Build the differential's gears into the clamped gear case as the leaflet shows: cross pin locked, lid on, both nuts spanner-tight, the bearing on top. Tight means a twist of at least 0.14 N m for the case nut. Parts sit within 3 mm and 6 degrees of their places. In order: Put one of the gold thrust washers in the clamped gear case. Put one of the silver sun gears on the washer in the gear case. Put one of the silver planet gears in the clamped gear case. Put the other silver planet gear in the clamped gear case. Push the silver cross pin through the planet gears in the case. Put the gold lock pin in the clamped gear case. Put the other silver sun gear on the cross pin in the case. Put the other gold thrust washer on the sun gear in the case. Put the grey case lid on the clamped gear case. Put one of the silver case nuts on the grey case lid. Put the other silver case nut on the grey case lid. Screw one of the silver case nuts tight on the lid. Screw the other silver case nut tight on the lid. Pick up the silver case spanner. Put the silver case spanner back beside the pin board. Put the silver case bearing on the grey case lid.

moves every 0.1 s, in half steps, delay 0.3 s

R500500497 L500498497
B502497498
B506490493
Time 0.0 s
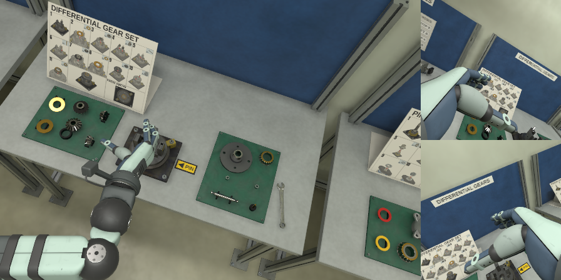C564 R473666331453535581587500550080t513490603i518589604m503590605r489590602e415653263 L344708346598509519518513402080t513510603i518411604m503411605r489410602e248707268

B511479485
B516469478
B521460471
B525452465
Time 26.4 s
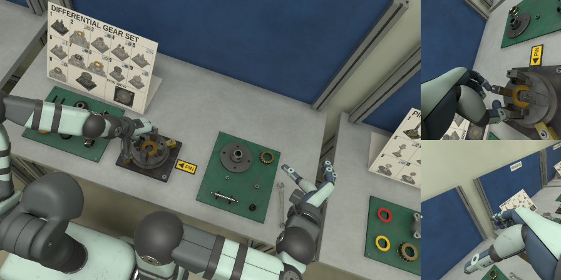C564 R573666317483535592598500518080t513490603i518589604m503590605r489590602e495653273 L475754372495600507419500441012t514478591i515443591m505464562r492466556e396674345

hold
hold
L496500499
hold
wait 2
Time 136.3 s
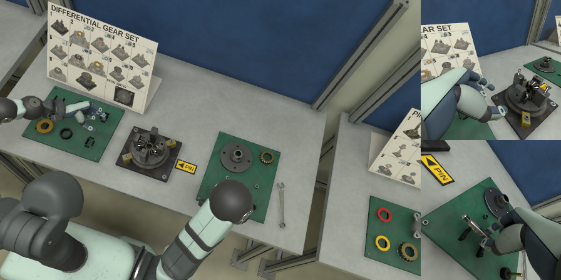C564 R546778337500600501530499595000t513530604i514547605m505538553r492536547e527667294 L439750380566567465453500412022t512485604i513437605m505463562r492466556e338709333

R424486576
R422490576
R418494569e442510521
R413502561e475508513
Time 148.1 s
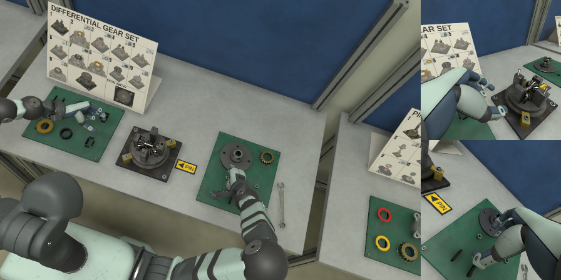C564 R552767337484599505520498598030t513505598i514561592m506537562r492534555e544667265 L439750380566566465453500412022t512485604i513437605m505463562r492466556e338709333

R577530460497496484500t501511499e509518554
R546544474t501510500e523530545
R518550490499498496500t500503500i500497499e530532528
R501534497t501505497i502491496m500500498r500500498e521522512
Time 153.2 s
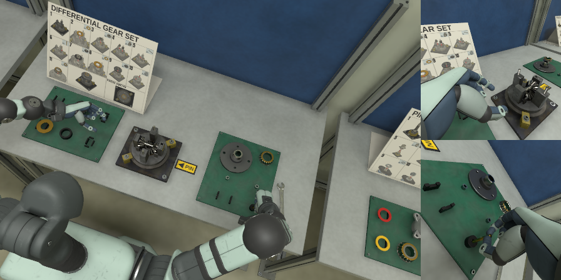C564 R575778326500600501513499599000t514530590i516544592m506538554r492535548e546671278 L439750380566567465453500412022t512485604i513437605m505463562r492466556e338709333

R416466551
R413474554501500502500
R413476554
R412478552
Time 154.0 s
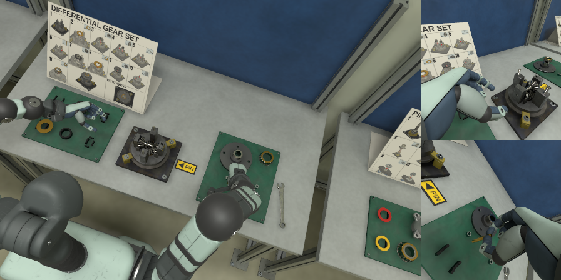C564 R544763344499600501513499599000t515530590i516544592m506538554r492536548e517659287 L439750380566567465453500412022t512485604i513437605m505463562r492466556e338709334

R413478554
R412478552499500503500e438504510
R409480551e467502502
R411486549e492502503
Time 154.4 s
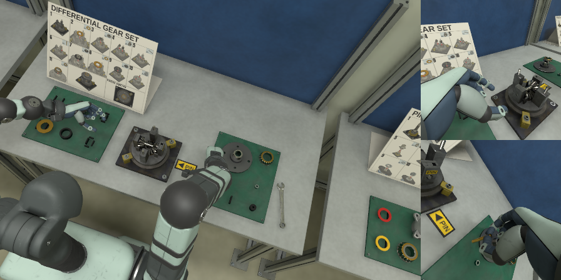C564 R525758356499600501513499599000t515530590i516544592m506538554r492536548e500658291 L439750380566566465453500412022t512485604i513437605m505463562r492466556e338709333

R409496543e504506511
R412506533e505510522
R424508525e502512525
R444508516e501512521
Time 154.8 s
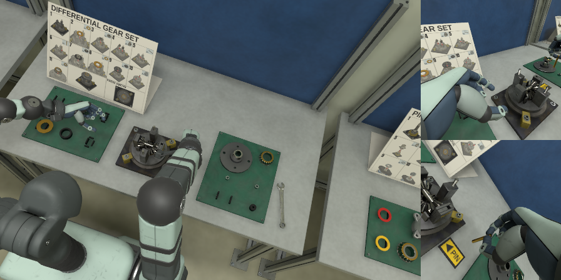C564 R503755368498600500513500599000t515530590i516544592m506538554r492536548e496659292 L439750380566566465453500412022t512485604i513437605m505463562r492466556e338709334

R469504508e501510515
Re500504506
hold
hold
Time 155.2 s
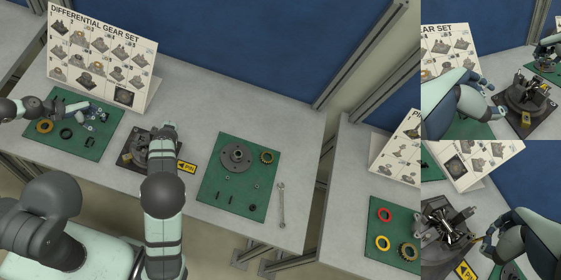C564 R490757372498600500513500599000t515530590i516544592m506538554r492536548e496661295 L439751380566566465453500412022t512485604i513437605m505463562r492466556e338709333

hold
hold
hold
R503498497
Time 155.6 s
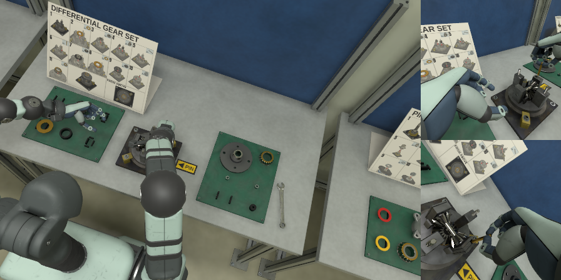C564 R490757373498600500513500599000t515530590i516544592m506538554r492536548e496661295 L439750380566566465453500412022t512485604i513437605m505463562r492466556e338709333

hold
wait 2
R501502496506500498500e503502503
R501504496511500496500e506502504
R501506497513500496500e506504506
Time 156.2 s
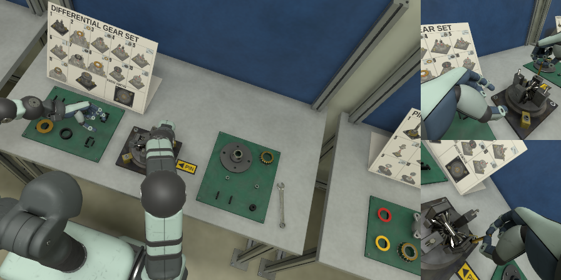C564 R490757372498600500513500599000t515530590i516544592m506538554r492536548e496661295 L439750380566566465453500412022t512485604i513437605m505463562r492466556e338709333

R501506497511500496500
R501508497e503506509
R501506497e503504509
R501506497e501504510
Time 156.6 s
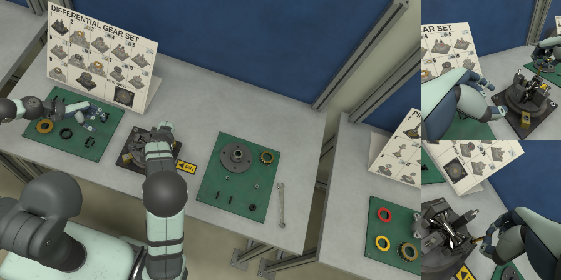C564 R490758373501600507513493599000t515530590i516544592m506538554r492536548e497661296 L439750380566566465453500412022t512485604i513437605m505463562r492466556e338710333

R501506497e499506509
Re500506506
hold
R501498497
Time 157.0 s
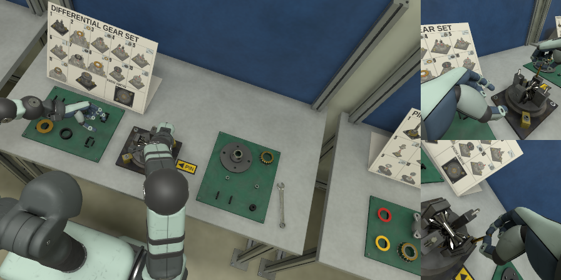C564 R490760373501600509513491599000t515530590i516544592m506538554r492536548e497662297 L439750380566566465453500412022t512485604i513437605m505463562r492466556e338709334

hold
R501500497
R501506497
R501512497
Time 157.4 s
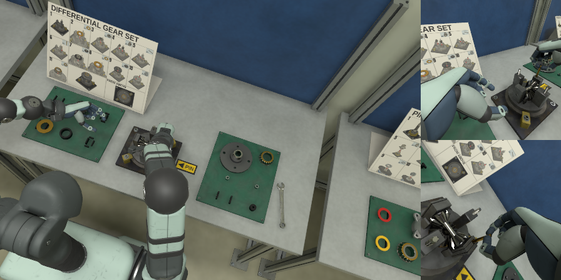C564 R490760373501600509513491599000t515530590i516544592m506538554r492536548e497662297 L439750380566566465453500412022t512485604i513437605m505463562r492466556e338709333

R501516497
R501516497
R501516497502500499500
R501516497
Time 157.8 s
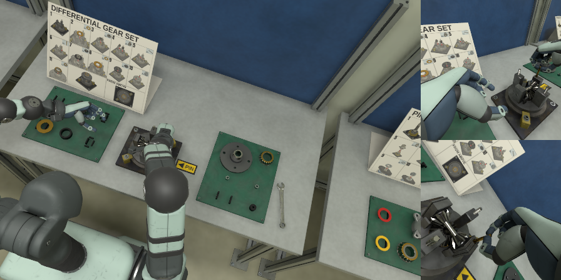C564 R490762373501600509513491599000t515530590i516544592m506538554r492536548e497663299 L439750380566566465453500412022t512485604i513437605m505463562r492466556e338709333

R501516497
R501514497
R501514497
R501514497
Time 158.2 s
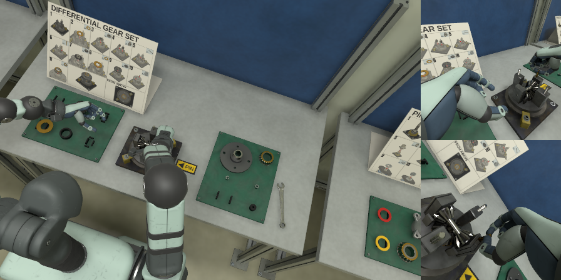C564 R490765373502600509512491599000t515530590i516544592m506538554r492536548e496664301 L439750380566566465453500412022t512485604i513437605m505463562r492466556e338709333

R501508497
hold
hold
Rt500502499i500498499
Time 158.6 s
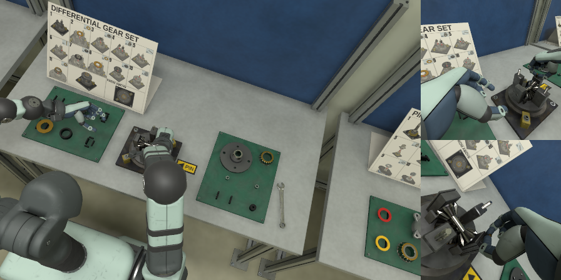C564 R490769373502600509513491599000t515530590i516544592m506538554r492536548e496666303 L439750380566566465453500412022t512485604i513437605m505463562r492466556e338709333

Rt500499500i500499500
Ri500501500
Rt500499500
Rt500499500i500502500
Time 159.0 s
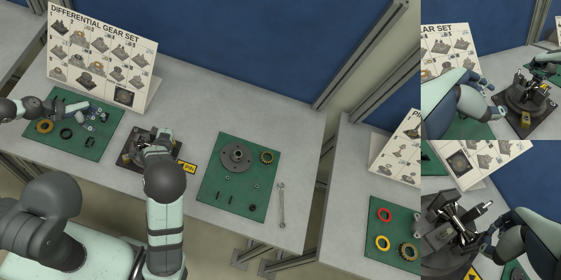C564 R490769373502600509513491599000t514529590i516544592m506538554r492536548e496666303 L439750380566566465453500412022t512485604i513437605m505463562r492466556e338709333

Ri500502500
R501500497t500494501i499506500
Rt500491501i499510499m500499504r500499504
Rt500490502i499508500m500499506
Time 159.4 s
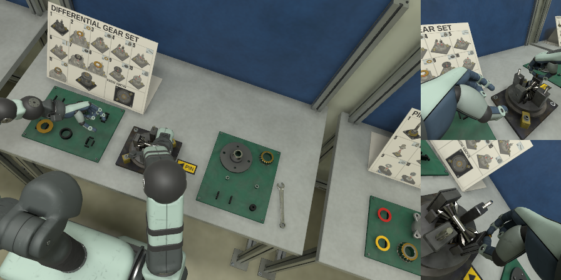C564 R490769373502600509513491599001t514528590i516547592m506538554r492536548e496666303 L439750380566566465453500412022t512485604i513437605m505463562r492466556e338709333

Rt500491501i499504500m500499506r500499505
R501494497m500500504r500499504
R501484496t500495500m500500503r500499503
R501472497t500499500r500500502
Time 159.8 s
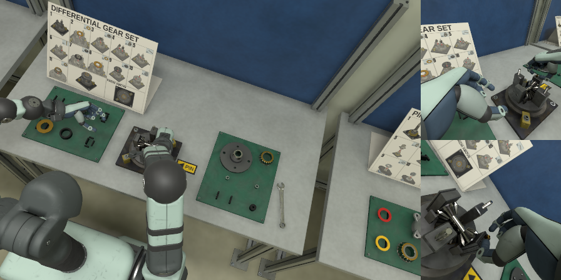C564 R490768373502600509513491599013t514520590i515555592m506536560r492534552e496666303 L439750380566566465453500412022t512485604i513437605m505463562r492466556e338709333

R501466497t500504500
R501460497t500506500r500500501
R501454497t500506499
R501460497t500504500
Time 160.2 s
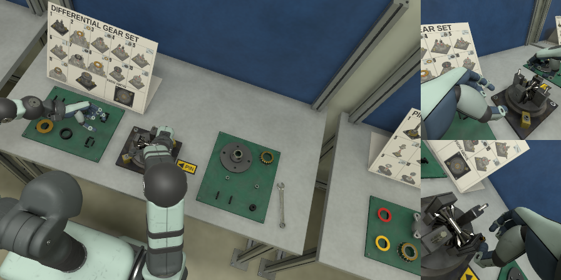C564 R490764373502600509513491599015t514518591i514555592m506536562r492534555e497663300 L439750380566566465453500412022t512485604i513437605m505463562r492466556e338709333

R501478497t500502500
R501494497
hold
hold
